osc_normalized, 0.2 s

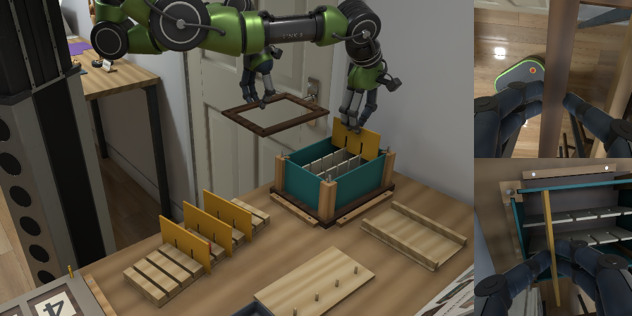R 654 117 154, -8 -10 -99, -58 -80 13, 0, tips 0 -8 145, 12 7 146, -12 8 146. L 396 229 143, 0 0 -100, 81 -58 0, 17, tips 0 18 145, 12 -16 146, -12 -16 146. Base. Camera 658 -795 566, -26 83 -49, 96 29 -2

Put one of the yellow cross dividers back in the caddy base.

[-0.004, -0.011, -0.070, 0.000, 0.000, 0.000, 1.00, 0.000, 0.000, 0.000, 0.000, 0.000, 0.000, 0.000, 0.000, 0.000, 0.000, 0.000, 0.000, 0.000, 0.000, 0.000, 0.97, 0.000, 0.000, 0.000, 0.000, 0.000, 0.000, 0.000, 0.000, 0.000, 0.000, 0.000, 0.000]
